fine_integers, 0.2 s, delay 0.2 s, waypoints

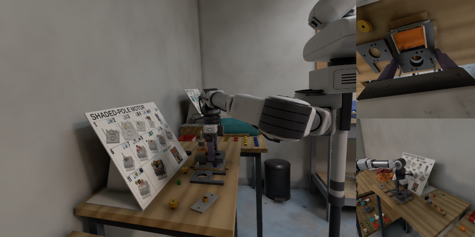R 599 27 50, 0 0 -100, 0 -100 0, 94. Base. Camera 470 806 304, 32 -94 -13, -95 -31 -7
59945,2709,5043,-31416,-40,-5,9362,0,0,0

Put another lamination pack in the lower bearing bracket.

59999,2664,4971,-31371,-113,-34,10062,-12,0,0
